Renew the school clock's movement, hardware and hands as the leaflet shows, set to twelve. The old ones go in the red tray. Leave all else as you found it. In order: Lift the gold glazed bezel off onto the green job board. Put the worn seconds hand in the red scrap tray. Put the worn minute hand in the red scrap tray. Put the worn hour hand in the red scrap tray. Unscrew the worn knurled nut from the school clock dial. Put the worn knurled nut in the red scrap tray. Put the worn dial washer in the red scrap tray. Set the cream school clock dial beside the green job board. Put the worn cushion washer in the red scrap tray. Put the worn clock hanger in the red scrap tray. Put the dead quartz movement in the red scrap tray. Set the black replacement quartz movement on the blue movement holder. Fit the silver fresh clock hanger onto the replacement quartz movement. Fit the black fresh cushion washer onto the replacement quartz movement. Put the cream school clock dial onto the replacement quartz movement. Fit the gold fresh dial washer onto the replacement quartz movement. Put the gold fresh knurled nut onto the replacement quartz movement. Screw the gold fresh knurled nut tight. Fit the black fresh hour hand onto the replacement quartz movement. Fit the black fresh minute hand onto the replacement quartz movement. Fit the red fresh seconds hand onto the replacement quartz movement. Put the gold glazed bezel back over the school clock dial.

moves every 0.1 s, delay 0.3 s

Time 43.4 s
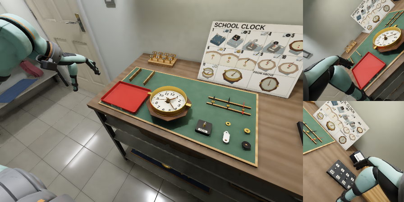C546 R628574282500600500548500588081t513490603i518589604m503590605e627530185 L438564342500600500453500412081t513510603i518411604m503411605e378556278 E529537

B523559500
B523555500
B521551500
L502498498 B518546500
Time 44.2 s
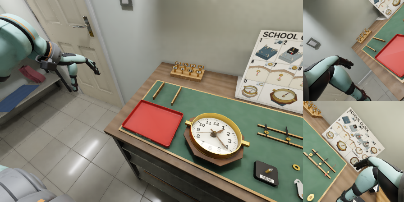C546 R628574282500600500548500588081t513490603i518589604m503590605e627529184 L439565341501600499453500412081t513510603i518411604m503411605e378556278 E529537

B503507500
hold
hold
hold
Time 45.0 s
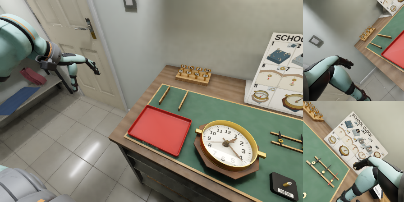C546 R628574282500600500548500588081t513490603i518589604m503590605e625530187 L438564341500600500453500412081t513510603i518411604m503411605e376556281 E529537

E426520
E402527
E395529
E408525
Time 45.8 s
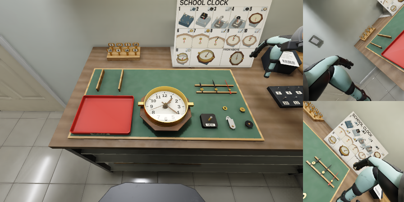C556 R584571340500600500498500600081t513490603i518589604m503590605e628526256 L390561298501600500502500400081t513510603i518411604m503411605e366552214 E499545

hold
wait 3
R501493498e500500501 L501493498e500488496
R501485498501500500500e501498500 L501485497e501473491
R501480498e500494501 L500481497e501466490
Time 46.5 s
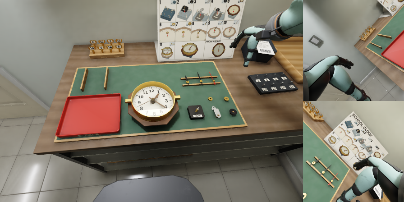C557 R576570346500600500491500600081t513490603i518589604m503590605e626526265 L385561290501600500509500400081t513510603i518411604m503411605e367552205 E495546

R501483498e499493502 L500483498e500469493
R500491499e499497504 L501489500e500478496
R500498501499500500500e499502504 L500497501e500490499
hold
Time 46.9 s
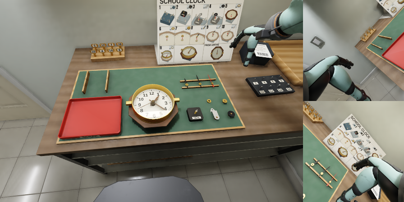C556 R576569347500600501491499600081t513490603i518589604m503590605e626529266 L385560292501600500509500400081t513510603i518411604m503411605e367547204 E495546

hold
R500498499
hold
hold
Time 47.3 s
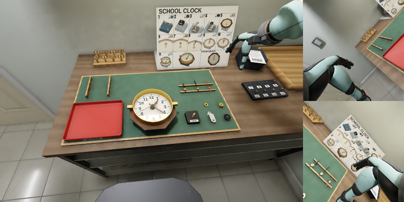C554 R576573351500600500491500600081t513490603i518589604m503590605e625533271 L385563295501600500509500400081t513510603i518411604m503411605e367546207 E495546

Li499500500m500510501
Li497500500m500536490
Li496500500m501549470
Li496500500m502538462
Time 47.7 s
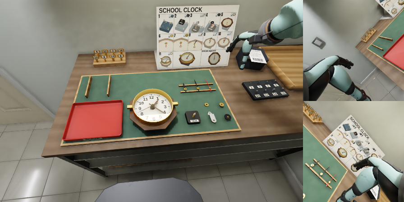C555 R576572350500600500491500600081t513490603i518589604m503590605e626533270 L385562295501600500509500400081t513510603i518411604m503411605e367546206 E495546

Lm502518470
Lm501505486
Lm500502494
Lm500501496
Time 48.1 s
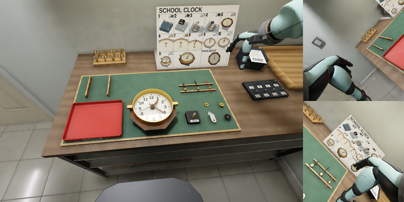C555 R576572350500600500491500600081t513490603i518589604m503590605e626533270 L385562295501600500509500400063t513510603i514411604m504458580e367546206 E495546

Lm500500497
Ri498500500m500490501
Ri497500500m500463490
Ri496500500m501450470
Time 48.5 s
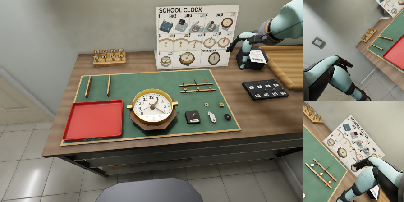C555 R576572350500600500491500600081t513490603i518589604m503590605e626533270 L385562295501600500509500400060t513511603i513412604m505464564e367546206 E495546

Ri497500500m502462462
Rm502482470
Ri499500500
Rm500498494
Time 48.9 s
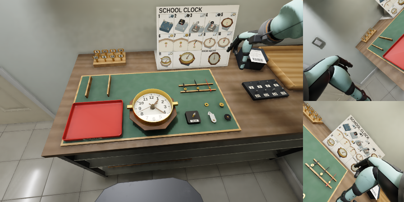C555 R576572350500600500491500600065t513490603i514589604m504546587e626533270 L385562295501600500509500400060t513511603i513412604m505463563e367546206 E495546

Rm500500496
R500498499
R497499498500501502500
R490500497499502507500m500500499
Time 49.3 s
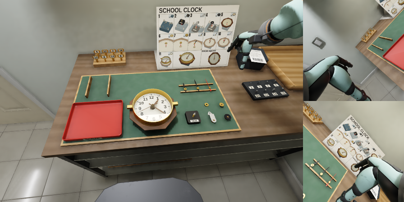C555 R576572350500600500491500600061t513489603i513589604m505536565e626533270 L385562295501600500509500400060t513511603i513412604m505463563e367546206 E495546

R482501496497502512500
R475502494496504517500e499503503
R468502492494506522500e498502504
R462500489491508526500e499502503
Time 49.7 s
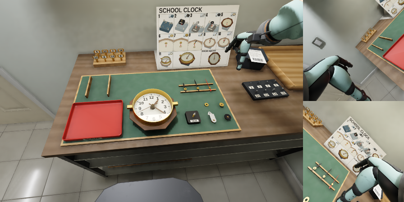C555 R572572350493600498493501600061t513489603i513589604m505537563e626533270 L385562295501600500509500400060t513511603i513412604m505463563e367546206 E495546

R457496487488510531500e498502504
R453492485484512536500e497506506
R451488484479514539500e498507507
R451483484473517542500e497506508
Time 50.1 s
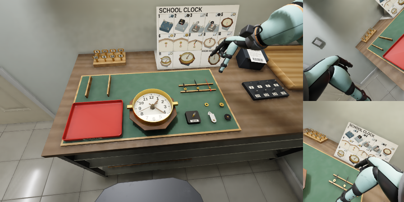C555 R556573345458590490501512599061t513489603i513589604m505537562e625534272 L385562295501600500509500400060t513511603i513412604m505463563e367546206 E495546

R453478485467519545500e497505507
R458474488461521546500e497507507
R464471493455523547500e495509509
R472474498448524547500e495509509
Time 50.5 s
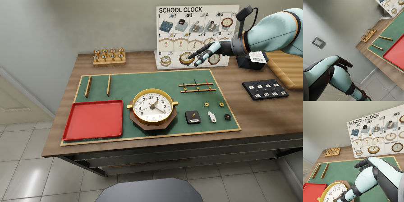C555 R532566338412544481506549587061t513489603i513589604m505537562e624536274 L385562294501600500509500400060t513511603i513412604m505463563e367546206 E495546

R480477504442524547500e496510508
R487484510438524546500e495510509
R493494513435523544500
R498504514434523543500
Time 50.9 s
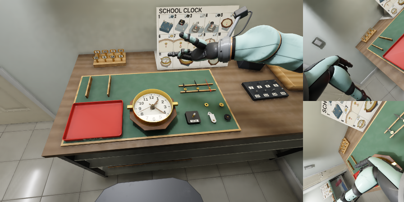C554 R517552338405471512476591533061t513489603i513589604m505537562e622539278 L385563295501600500509500400060t513511603i513412604m505463563e367546206 E495546

R502514512433524541500
R505522508434524539500e495505507
R506526504437524537500e494503507
R506529499440525535500e494502507
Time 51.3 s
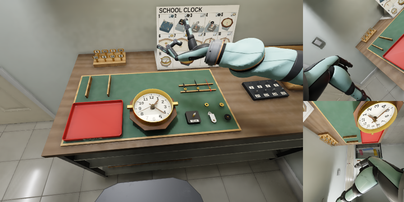C555 R516552346448468579421554470061t513489603i513589604m505537562e620543281 L385562295501600500509500400060t513511603i513412604m505463563e367546206 E495546

R507530494444526533500e495500506
R507529490448528530500e496499506
R507527486453528527500e494498506
R507525483457528524500e495498505
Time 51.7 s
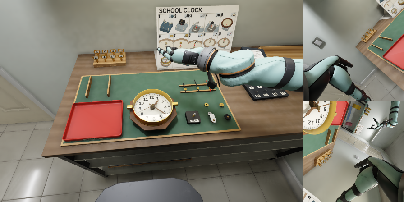C555 R520567348483537591403478490061t513489603i513589604m505537562e618545284 L385562295501600500509500400060t513511603i513412604m505463563e367546206 E495546

R507522480462528520500e496498505
R508520480466528517500e495498505
R507518480470526514500e495499505
R507515481475524511500e497499504
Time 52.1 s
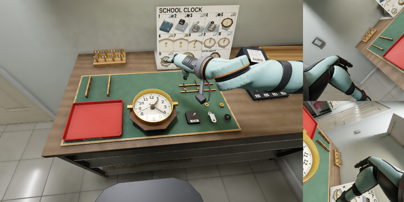C555 R523581341489585552427458554061t513489603i513589604m505537562e616544286 L385562295501600500509500400060t513511603i513412604m505463563e367546206 E495546

R507513482479522508500e497499504
R507510484482520506500
R507508486486517505500
R506506488489513503500
